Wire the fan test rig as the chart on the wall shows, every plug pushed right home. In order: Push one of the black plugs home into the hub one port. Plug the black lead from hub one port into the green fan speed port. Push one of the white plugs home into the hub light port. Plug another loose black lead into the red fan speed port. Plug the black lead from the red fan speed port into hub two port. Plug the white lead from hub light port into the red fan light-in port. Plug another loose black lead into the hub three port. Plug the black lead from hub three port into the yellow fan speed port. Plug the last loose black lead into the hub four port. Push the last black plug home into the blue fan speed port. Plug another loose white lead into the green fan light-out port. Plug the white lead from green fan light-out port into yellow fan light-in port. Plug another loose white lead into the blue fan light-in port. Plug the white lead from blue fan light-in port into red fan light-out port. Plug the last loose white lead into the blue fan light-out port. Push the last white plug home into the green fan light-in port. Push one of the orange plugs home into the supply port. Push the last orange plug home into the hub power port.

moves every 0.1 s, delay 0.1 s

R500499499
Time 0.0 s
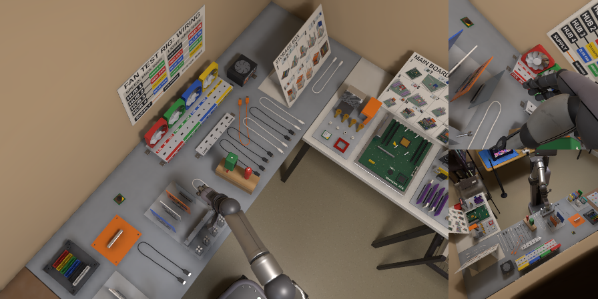C569 R499848335500600500432500574081t513490603i518589604m503590605r489590602e553786256

R500498499
R500493499e500494500
R499486499e500486500
R499478499e500478500
R499472499e500474500
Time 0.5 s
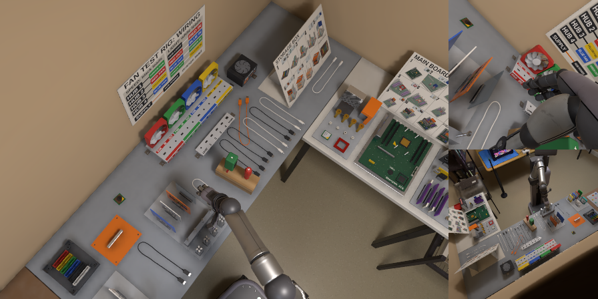C569 R499846335500600500432500574081t513490603i518589604m503590605r489590602e553785256

R500468499e500473499
R500468499e500473499
R500470499e500473499
R500472499e500473500
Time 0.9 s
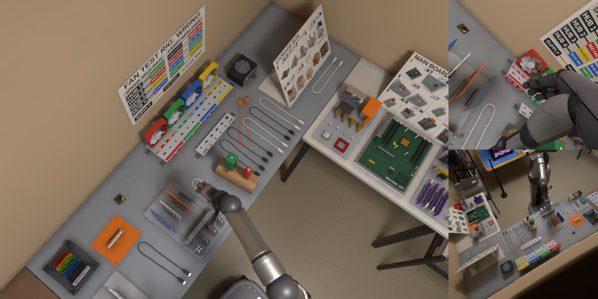C569 R499836334500600500432500574081t513490603i518589604m503590605r489590602e553776256

R500473499e500473500
R500473499e500473500
R499473499e500473500
R499473499e500473500
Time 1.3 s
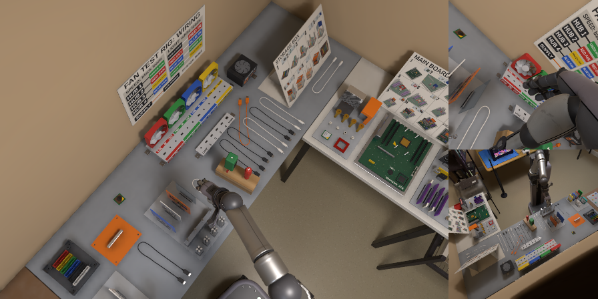C569 R499827334500600500432500574081t513490603i518589604m503590605r489590602e553767256

R499472499e500473500
R500472500e500473500
R500473500e500473500
R500473499e500473500
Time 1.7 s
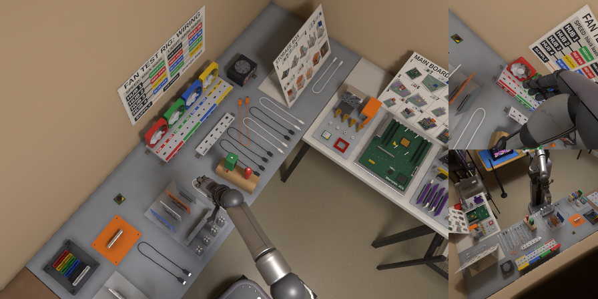C569 R499818334500600500432500574081t513490603i518589604m503590605r489590602e553758256

R500474499e500473500
R499478499e500473501
R499485499e500480502
hold
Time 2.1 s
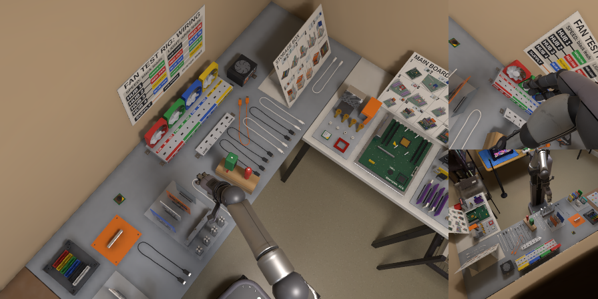C569 R499809335500600500432500574081t513490603i518589604m503590605r489590602e553749256

R500498499
hold
hold
hold
Ri499500500m500496500r500499500
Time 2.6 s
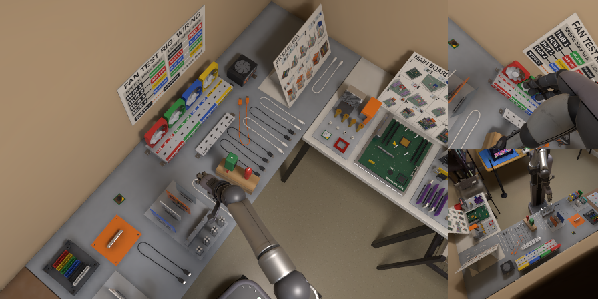C569 R499808335500600500432500574081t513490603i518589604m503590605r489590602e553746256

Ri498500500m500476497r500485501
Ri496500500m501455480r501459492
Ri496500500m502455466r502447467
Rm501473462r502462457
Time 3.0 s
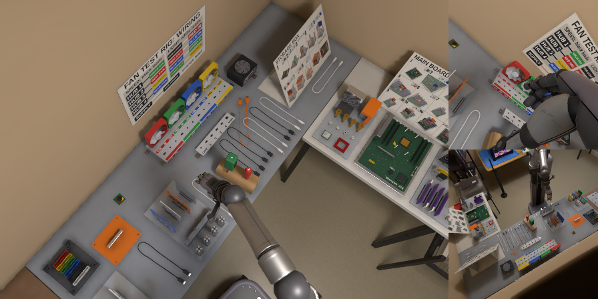C569 R499808335500600500432500574069t513490603i515589604m504554595r490561600e553746256

Rm501490475r502484466
hold
Rr500499494
Rr500500496
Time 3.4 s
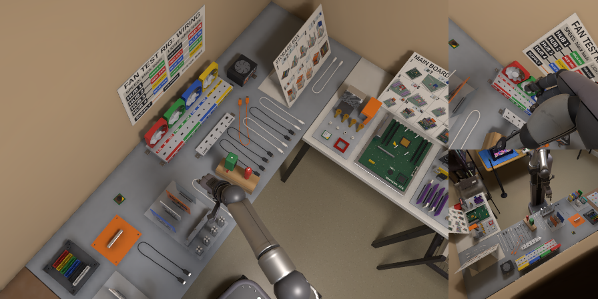C569 R499808334500600500432500574060t513489603i513588604m505537563r492533560e553746256

B501497501
Rr500501498 B504491502
B507484503
B510476504
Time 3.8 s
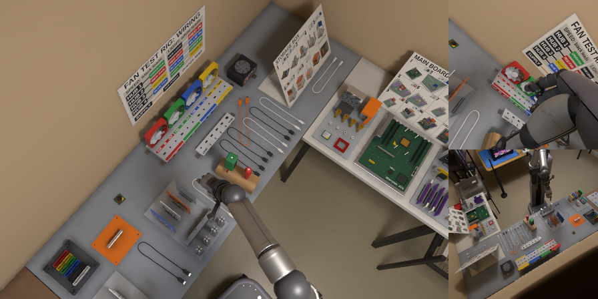C569 R500807336500600500432500573060t513489603i513588604m505536563r492534556e554746258

B512470506
B515464508
B517458509
B519452510
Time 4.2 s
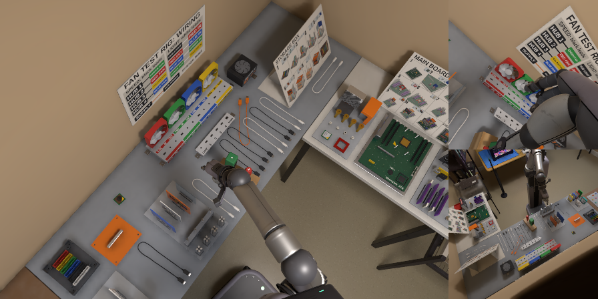C569 R504807349500600500431500572060t513489603i513588604m505536563r492534556e558746270

B521448510
B523444511
B525440512
B526438513
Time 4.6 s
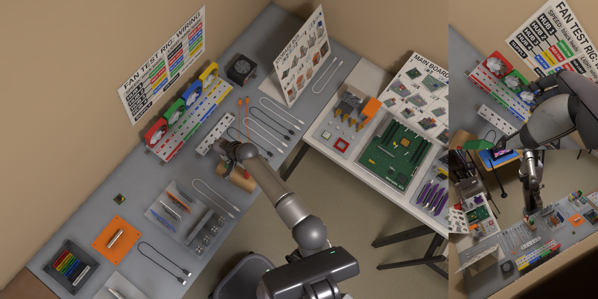C569 R510807370500600500428500570060t513489603i513588604m505536563r492534556e567746292

B527436513
B528434514
B528433514
B527433514
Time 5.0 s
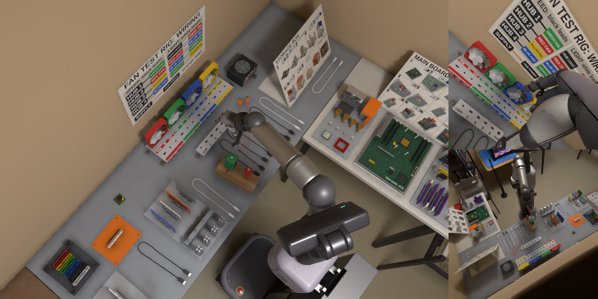C569 R516807395500600500425500567060t513489603i513588604m505536563r492534556e576746319

B527434513
B527436513
B526439513
B524442512
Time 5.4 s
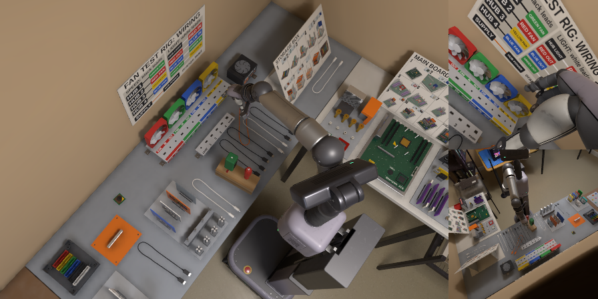C569 R522808422500600500423500564060t513489603i513588604m505536563r492534556e584746348

B523445511
B521449510
B519454509
B516460508
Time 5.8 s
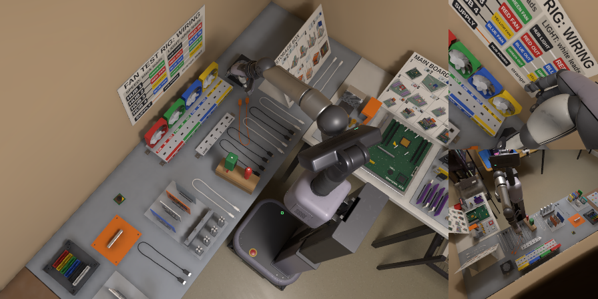C569 R525808444500600500421500561060t513489603i513588604m505536563r492534556e590746373

B514466507
B511473506
B508479505
B506486503
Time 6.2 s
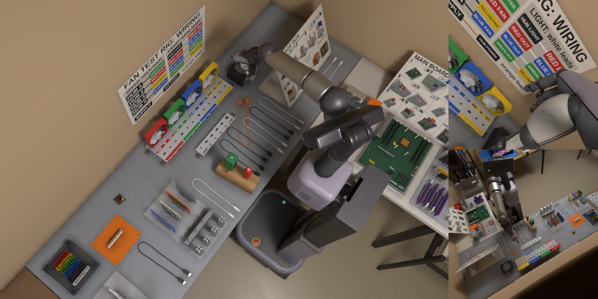C569 R526808457500600500420500559060t513489603i513588604m505536563r492534556e594746388

B503493501
hold
hold
hold
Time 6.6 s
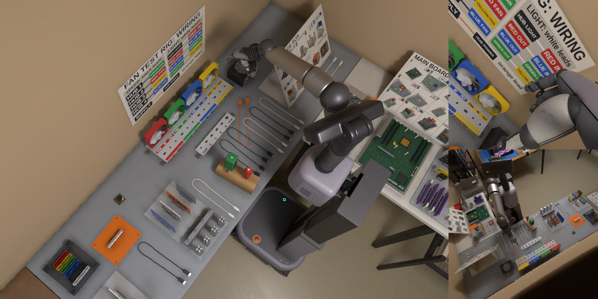C569 R527808459500600500419500559060t513489603i513588604m505536563r492534556e594746392

hold
hold
hold
hold
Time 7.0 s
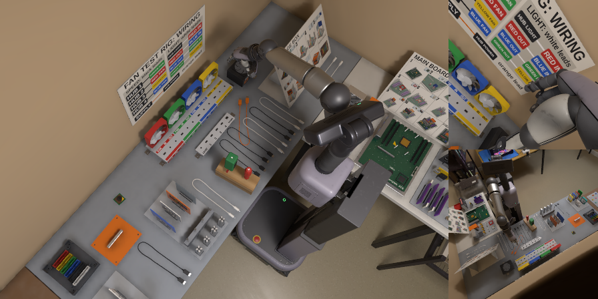C569 R527808459500600500419500559060t513489603i513588604m505536563r492534556e594746392

R501501498500499500500t500501500i500499500
R505507494498495501500t500508501i500492499e498501496
R510515489496490502500t500511498i500488493e496501492
R516526483494483504500t500514492i500488490e497501493
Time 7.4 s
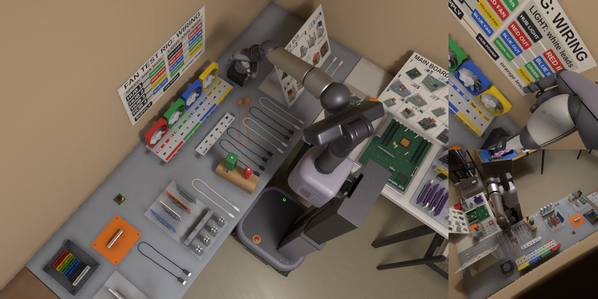C569 R528809458500600499418501557052t513494604i513581605m505536563r492534556e595746392

R521534477491477505500t500513487i500490487e504499505
R526542473489473505500t500510489i500490492e515496524
R529547471487470504500t501510493i501490496e524496542
R530550469486468503500t501509497i501491499e525500554
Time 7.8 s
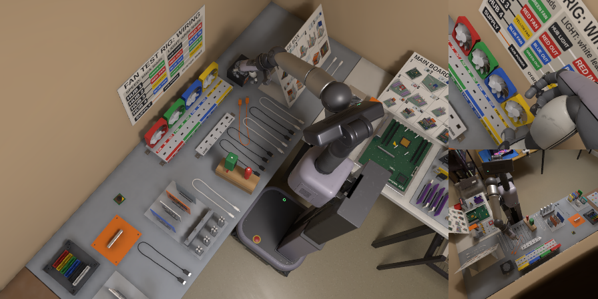C569 R534821450496599488406501534029t513510592i513566592m505536563r492534556e596746393

R530551468486467502500i501495500e520506558
R529551467486466501500t500503500i501495500e510513557
R529550466486467499500i500497500
R528550466486467498500
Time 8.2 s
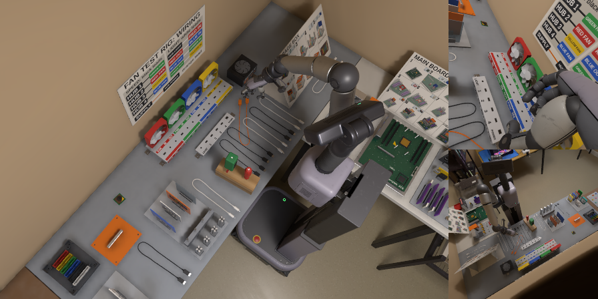C569 R544838438501596471400500496017t514517591i514558591m505536563r492534556e603747411

R528551466486467496500t500503500
R528553467486467495500t500502499i500498499
R527556468487468494500t500508498i501492497m500500498r500500498e464538536
R524560471489471493500t500502499i500498499m500500499r500500499
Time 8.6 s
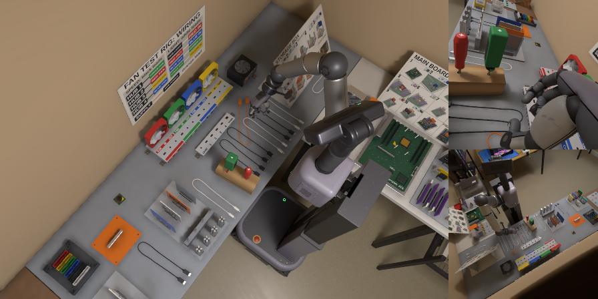C569 R554855427518589459409500459014t514520590i514556591m505536562r492534556e600756427

R521564474491474493500t501508498i501494498m500500498r500500498
R517568479493479494500t500499501i499505502m500500501r500500501
R514569484494483495500e461560521
R512566487496486496500e465560515
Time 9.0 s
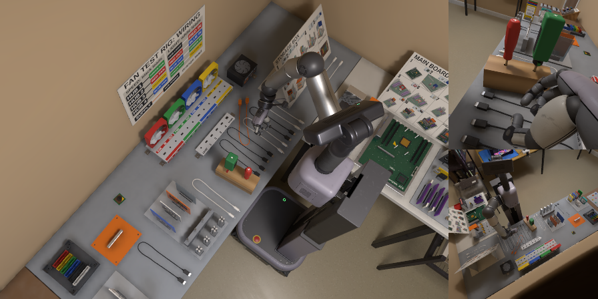C569 R560874419535583458423500436006t514525589i515552590m505536561r492534554e587772438

R510559489497489496500e470556509
R507548490498491497500
R506537493499493498500
R503522495
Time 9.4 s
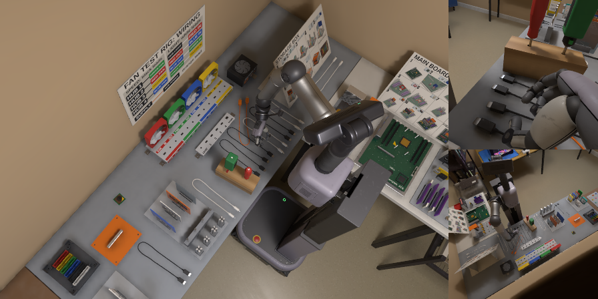C569 R564896415546579459434500425012t514522590i514557592m505536562r492534555e576790443

R502511497
R500503498500500500500
R500500499
hold
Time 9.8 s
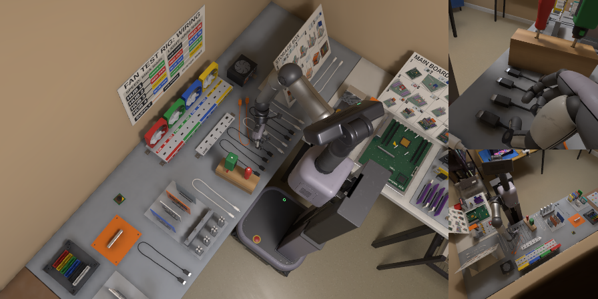C569 R565900414547579460436500423012t514522590i514558592m505536562r492534555e574796443

hold
hold
hold
R500499498
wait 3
R502503497
R504509496
R507515494
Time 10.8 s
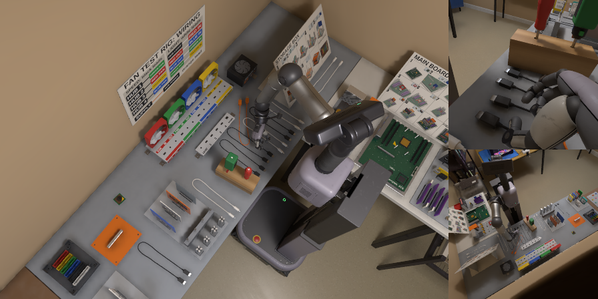C569 R565900414547579460436500424012t514522590i514558592m505536562r492534555e574796443

R508520493
R509522493
R510523493
R509520493
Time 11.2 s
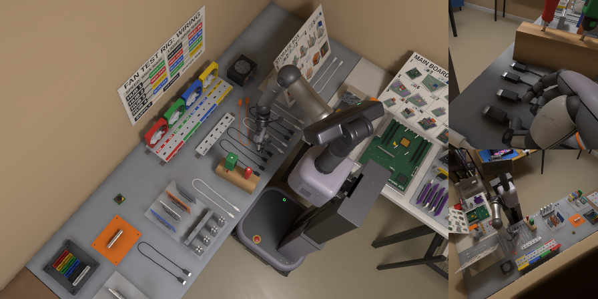C569 R567906412547579460436500423012t514522590i514558592m505536562r492534555e574802445

R509516493
R508510493
R507506494
hold
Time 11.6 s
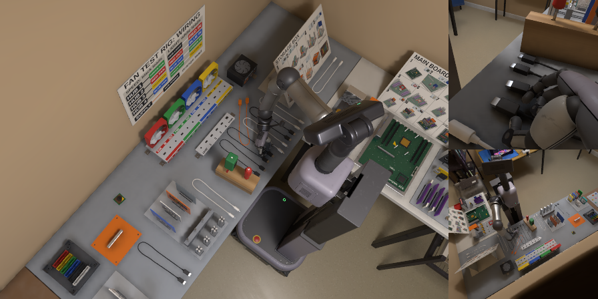C569 R570912410547579460436500424012t514522590i514557592m505536562r492534555e575807446

R502501497
hold
hold
R502500497e498500498
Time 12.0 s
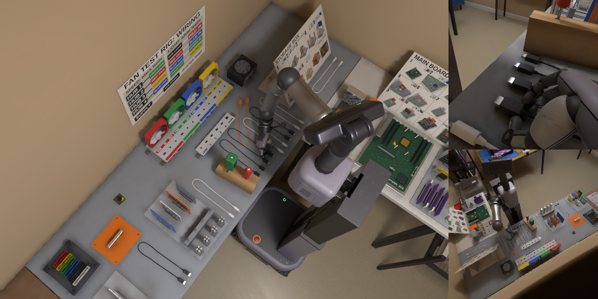C569 R571913409547579460436500424012t514522590i514558592m505536562r492534555e575807446

R504500495500500499500t501504500i501496500e498499498
R504500495t501505500i501495500e498499498
Ri501495500
Ri500495500
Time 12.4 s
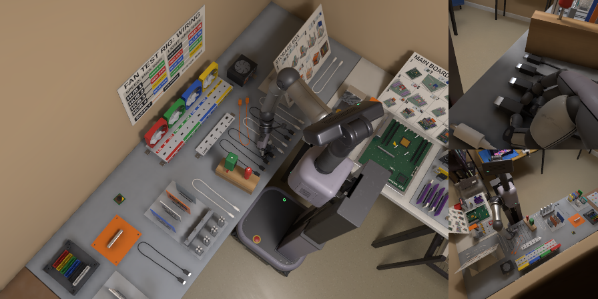C569 R572913408547579460435500424007t515526590i515554592m505536562r492534555e575807446

Rt500499500i500497500
Rt501510495i502487493m500500499r500500499
Rt503524485i506477482m500500497r500500497
Rt505532474i508472472
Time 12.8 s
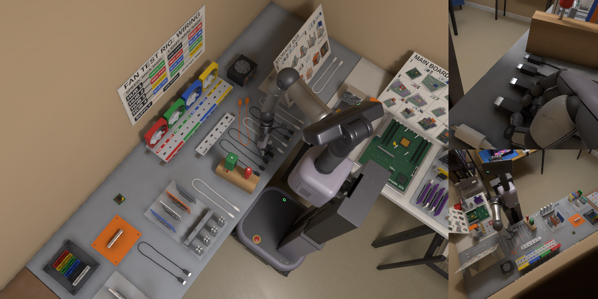C569 R572913408547579460435500424005t515526590i515551592m505536561r492534555e575807446

Rm500500497
Rt504529477i507473476m500500497r500500498
Rt504526480i507473478r500500498
Rt505528476i508470474m500500497r500500498
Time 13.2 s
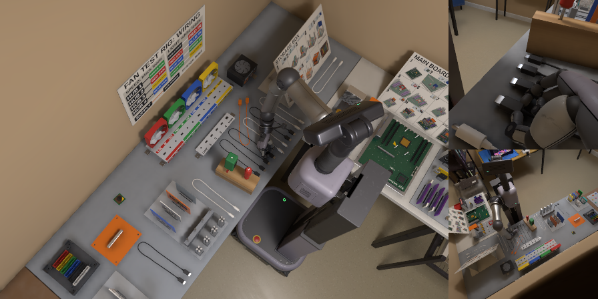C569 R572913408547578460435500424003t515528591i515552592m505536557r492534552e575807446

Rt505530473i508469471r500500498
R500501499m500500498r500500498
Rm500500498r500501498
Rm500501498r500501498
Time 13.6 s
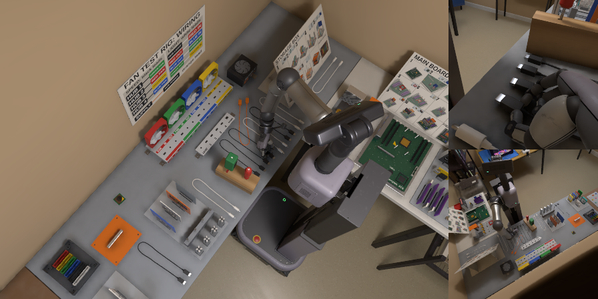C569 R572913408547578460435500424003t516529591i515553592m505536555r492534549e575807446

R500502498
hold
Rm500501499r500501499
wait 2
R500500499
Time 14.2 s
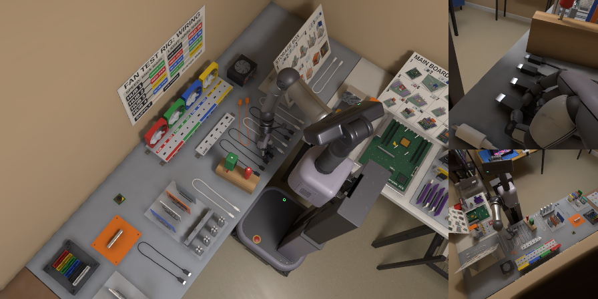C569 R572913408547578460435500424004t516529590i515553592m505538553r492536547e575807446

hold
hold
hold
hold
hold
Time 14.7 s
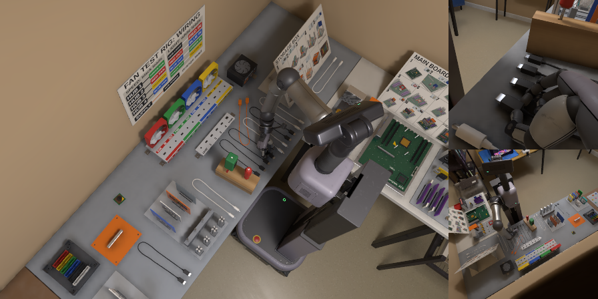C569 R573913408547578460435500424004t516529590i515553592m505538552r492536547e575807446

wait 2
Rt503523483i506474482
Rt500508496i501491496
R500500499t500499500i500501500
Rt500498500i500503500
Rt500497500i500504500
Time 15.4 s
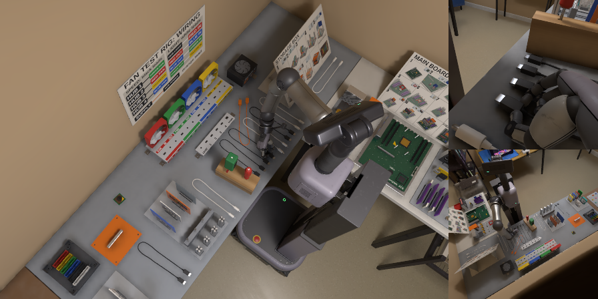C569 R572913408547578460435500424004t516528591i515553592m505538552r492536547e575807446

Rt500495500i500505500
Rt499493500i499505500m500499504r500499504
Rt498495500i499502500m500500505
R500499498500501500500m500500505r500498506
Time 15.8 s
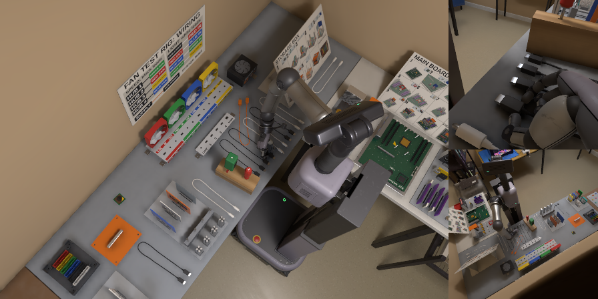C569 R573913408547578460436500424012t516523591i515558592m505538553r492536548e575807446

R501500497500503500500t499500500i500498500m500500505r500499504
R502500495500505500500m500499504r500500503
R503500495500506500500m500499504r500500504
R503500495r500500505
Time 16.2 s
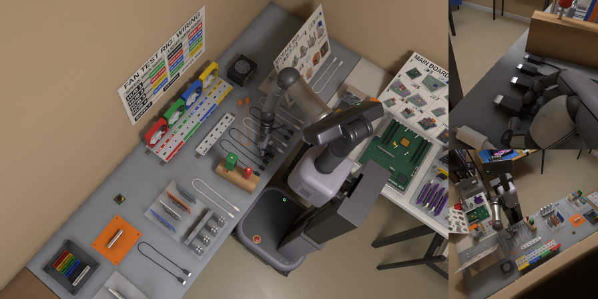C569 R573913408546579459433500425014t514521591i514558592m505537560r492534553e576807447

Rr500500505
R501500497500501499500
hold
Rt500505500i501495500r500501500
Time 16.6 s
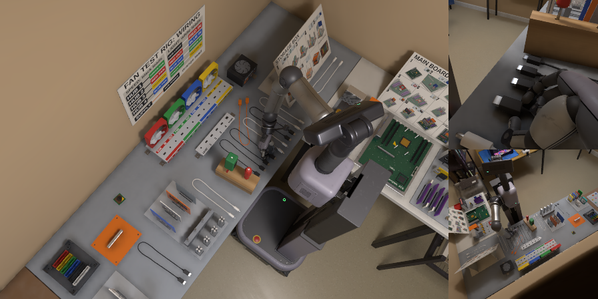C569 R573913407544579457431500428013t514521591i514557592m505537562r492533557e577807448

Rr500500498
Ri501494500
Ri500494500r500500499
Rt500500499i500499500
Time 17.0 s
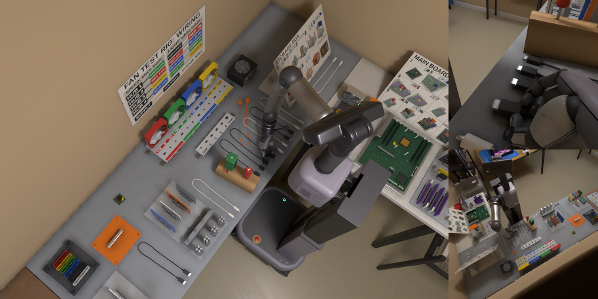C569 R573913407545578457430500428007t514525591i515553592m505537562r492534556e577807448

Rt502512493i503486491m500500499r500500498
Rt504525483i506476480m500500497r500500497
Rt505531475i508471471
Rt505531475i508471472m500500497r500500498
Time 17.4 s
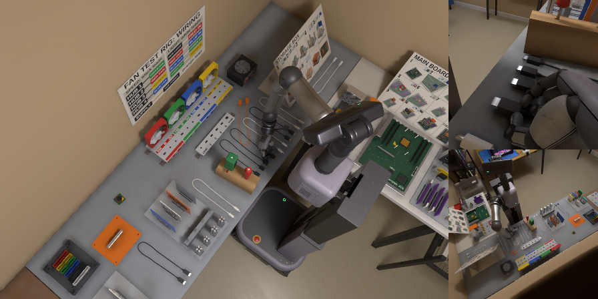C569 R573913407545578457431500428005t515526590i515551592m505537561r492534554e577807448

Rt504528479i507473476m500500497r500500498
Rt504524482i506474479r500500498
Rt504519487i505480487m500500497r500500498
Rt504522483i505478483r500500498
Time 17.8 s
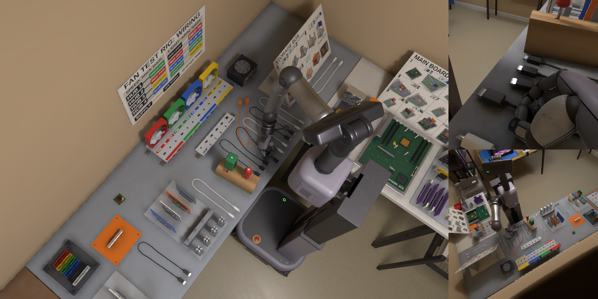C569 R573913407545578457431500428000t515535587i516543588m505537557r492534552e577807448

R500500499t506526477i507475476m500500498r500500498
Rt506528474i507474473m500500498r500500498
Rt507528472i508474471r500501498
Rt507528472m500501498
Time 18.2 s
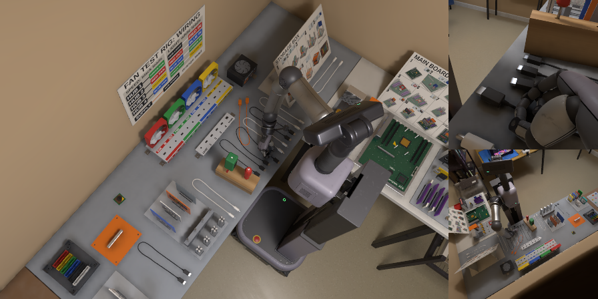C569 R573913407545578457431500428000t515535589i516542590m505537555r492534549e577808448

Rm500501499
R500499499t504521482i505480481m500500501r500500501
Rt501504495i501497495m500500504r500499505
Rt499488501i498513501m500499508
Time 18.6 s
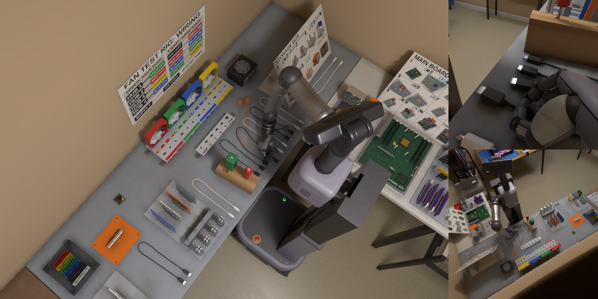C569 R573913407545578457431500428000t515536590i516543591m505537554r492535549e577807448

R500499499t500485502i498515501
Rr500500503
Rt500493501i499507501m500500502r500500503
Ri499504501m500500502r500500503
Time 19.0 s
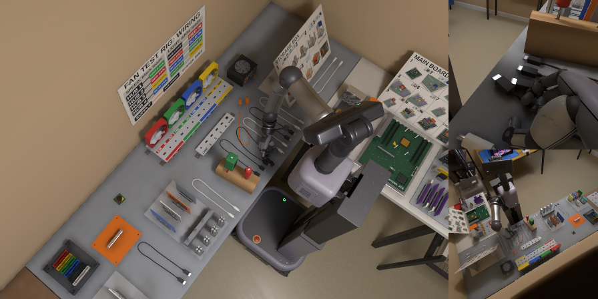C569 R573913407545578457430500428011t515522591i515556591m505536561r492534554e577807448

Rt500500499
hold
Ri500502501
R497496500
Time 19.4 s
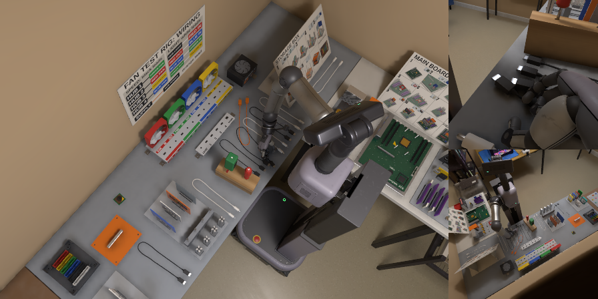C569 R573913407545578457430500428013t514522591i514558591m505536563r492533556e577807448

R494488504
R489478508
R486470511i500499499
R485470511i500498499
